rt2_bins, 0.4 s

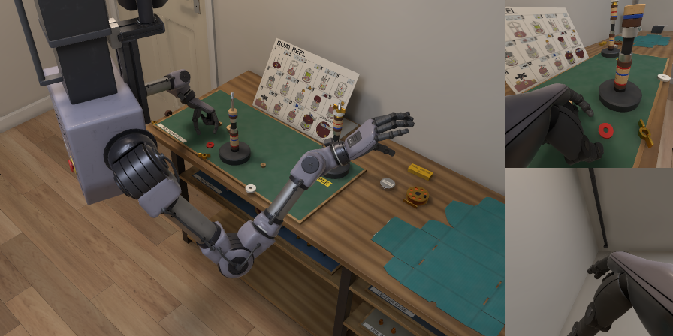R 684 -318 495, 92 -36 -18, 16 -9 98, 96, tips 15 -12 123, 26 105 124, 5 106 125, -16 106 122, -40 102 103. L 448 470 58, -17 -46 -87, -97 24 6, 29, tips 15 -16 124, 23 -77 126, 5 -44 74, -11 -40 66, -27 -38 59. Base. Camera -134 -1170 1369, 32 68 -66, 90 -44 -1

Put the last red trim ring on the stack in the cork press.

0 128 128 128 128 128 128 0 128 128 128 128 128 128 128 128 128 128 128 128 128 128 128 128 129 129 127 127 123 176 128 128 128 128 128 128 128 128 128 128 128 128 128 128 128 128 128 128
